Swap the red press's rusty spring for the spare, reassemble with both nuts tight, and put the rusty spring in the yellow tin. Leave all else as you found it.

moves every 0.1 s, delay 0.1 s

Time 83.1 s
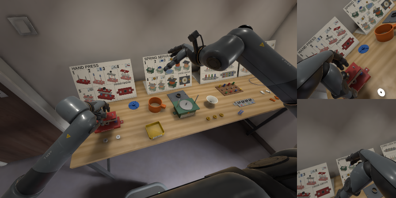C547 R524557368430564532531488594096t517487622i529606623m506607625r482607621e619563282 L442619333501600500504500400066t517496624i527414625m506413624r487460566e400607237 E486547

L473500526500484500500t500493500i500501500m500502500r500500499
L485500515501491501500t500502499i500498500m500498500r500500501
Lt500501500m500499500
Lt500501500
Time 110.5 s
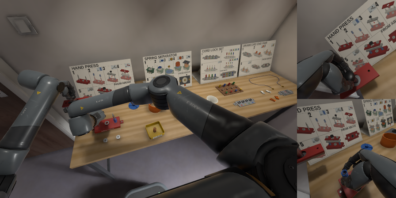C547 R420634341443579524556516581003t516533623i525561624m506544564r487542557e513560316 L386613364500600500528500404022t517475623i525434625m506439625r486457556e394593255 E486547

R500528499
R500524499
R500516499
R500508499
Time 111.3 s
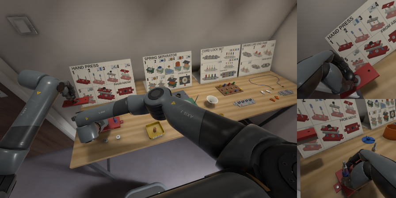C547 R420649341443579524556516581003t516533623i525560624m506544564r487542557e511568312 L386613364500600500528500404022t517475623i525435624m506439625r486457556e394593255 E486547

R500499500500499500500t500499500i500499500
Ri500501500
R501498499500500500500t500499500i500502500
R505493497t500498500i500502500
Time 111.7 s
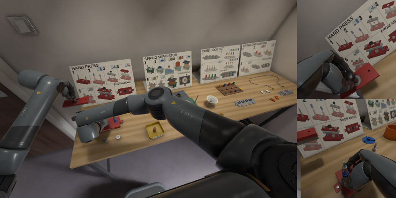C547 R420649341443579523555516582005t516531623i525561625m506544564r487542557e511568312 L386613364500600500528500404022t517475624i525435624m506439625r486457556e394593255 E486547

R511486496t500497500i500503500
R519476494t501491500i501509500m500499504r500499504
R525467494t501487500i501513500m500500506r500499505
R528461501500501500500i501510500m500500506r500499505
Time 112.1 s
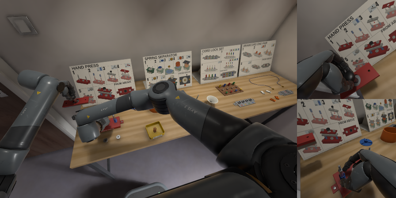C547 R424643339443579523555516582011t516527623i525566625m506544565r487542558e516563316 L386613364500600500528500404022t517475624i525435624m506439625r486457556e394593255 E486547

R530460510501502501500m500500506r500499505
R529461519501502502500m500500505r500499504e536475516
R528463525501502502500r500500503e537479513
R528463528501502502500
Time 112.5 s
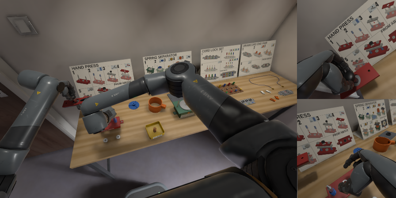C547 R437625343442577525557516581026t517517623i526576625m506543573r487540565e529551324 L386613364500600500528500404022t517475624i525435624m506439625r486457556e394593255 E486547

R528463528501502502500r500500501 L503498499
R527464527501502502500 L514497493
R527464527501502502500 L526497487
R528464527501502502500 L534496484
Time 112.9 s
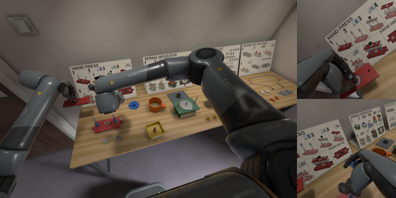C547 R449609356440575528558517579027t517517623i526576625m506544575r487540566e545542327 L389613363500600500528500404022t517475624i525435624m506439625r486457556e394594254 E486547

R528463527501502502500 L538495483
R528464528501502502500 L539495483e503507493
R526465527501502502500 L538496483
R522469523501501502500 L537496483
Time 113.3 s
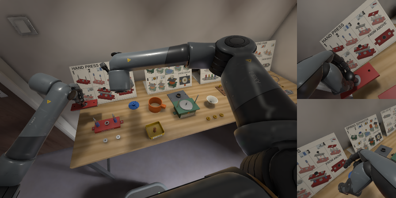C547 R461593368438572531560518578027t517517623i526576625m506544575r487540566e560534326 L405612356500600500528500404022t517475624i525435624m506439625r486457556e396599250 E486547

R518475518501501501500 L538497483
R511486510 L539496483
R504496503 L537497483
R500500500 L529506487
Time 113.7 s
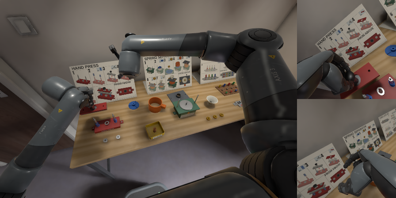C547 R469582376438571533561518577027t517517623i526576625m506544575r487540566e568530324 L421611349500600501528501404022t517475624i525435624m506439625r486457556e399602249 E486547

L520513491
L510515495
L503512499
L500511500
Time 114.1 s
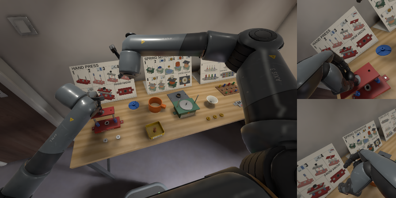C547 R469582376438571533561518577027t517517623i526576625m506544575r487540566e568530324 L431615345500600500528500404022t517475624i525435624m506439625r486457556e402605247 E486547

L500510500
L500506499
hold
hold
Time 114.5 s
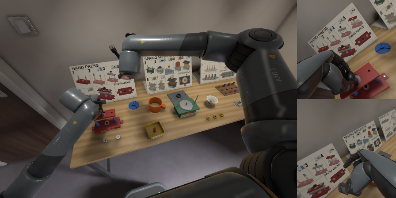C547 R469582376438571533561518577027t517517623i526576625m506544575r487540566e568530324 L431620345500600500528500404022t517475624i525435624m506439625r486457556e402606245 E486547

hold
hold
hold
L500499500500499500500
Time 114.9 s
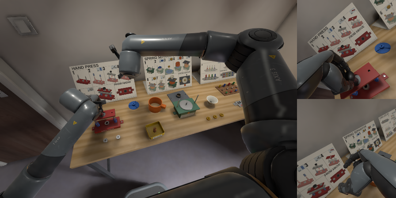C547 R469582376438571533561518577027t517517623i526576625m506544575r487540566e568530324 L431620344500600500528500404022t517475624i525435624m506439625r486457556e402606245 E486547

hold
hold
hold
L501500500
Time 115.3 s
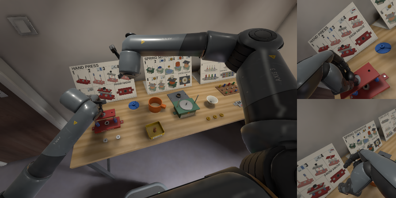C547 R469582376438571533561518577027t517517623i526576625m506544575r487540566e568530324 L431620345500600500529500404022t517475624i525435624m506439625r486457556e402607245 E486547

L501502500
L500504499
L500503499
L500501500
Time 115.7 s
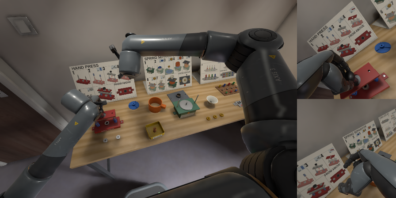C547 R469582376438571533561518577027t517517623i526576625m506544575r487540566e568530324 L431622344500600500529500404022t517475624i525435624m506439625r486457556e403607244 E486547

hold
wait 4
L500498499
hold
hold
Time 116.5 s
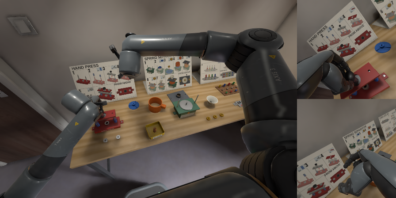C547 R469582376438571533561518577027t517517623i526576625m506544575r487540566e568530324 L431622345500600500529500404022t517475624i525435624m506439625r486457556e403607244 E486547

L500500499t504480495m500507497
L500502499
L501503500
L501503500
hold
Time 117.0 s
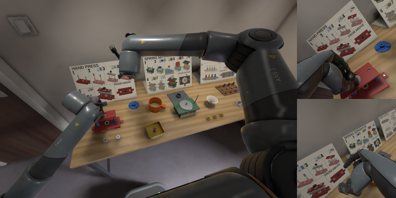C547 R469582376438571533561518577027t517517623i526576625m506544575r487540566e568530324 L431623345500600500529500404022t517475624i525435624m506440625r486457556e403607244 E486547

hold
hold
L500505499
L500512500
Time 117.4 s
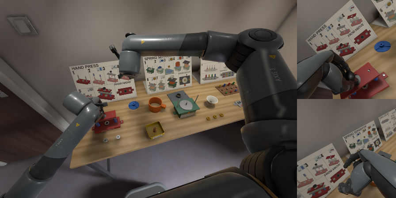C547 R469582376438571533561518577027t517517623i526576625m506544575r487540566e568530324 L431624345500600500529500404022t517475624i525435624m506440625r486457556e403607243 E486547

L500515500
L500513499
L500509499
hold
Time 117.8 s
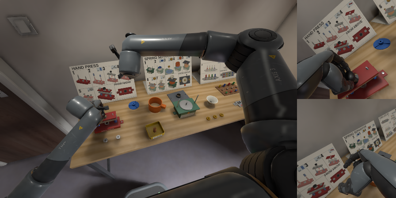C547 R469582376438571533561518577027t517517623i526576625m506544575r487540566e568530324 L431630344500600500529500404022t517476624i525435624m506440625r486457556e403609241 E486547

hold
L501500500t502485496i499510497m500505498
Lt501495499i500503499m500502499
Lt500501500i500499500m500499500
L500498500t500501500i500499500m500499500
